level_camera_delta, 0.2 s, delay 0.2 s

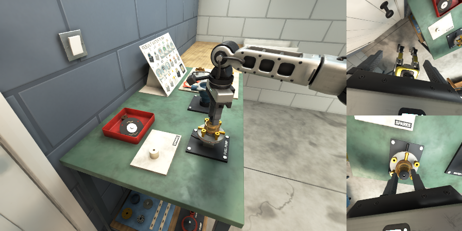R 137 330 442, 0 100 0, -9 0 100, 36. L -267 6 163, 0 100 0, 91 0 42, 110. Base. Head -25 36. Camera 463, 0 59 81, 100 0 0

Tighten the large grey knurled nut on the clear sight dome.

R500501500500388500500 L500500500 B500500500
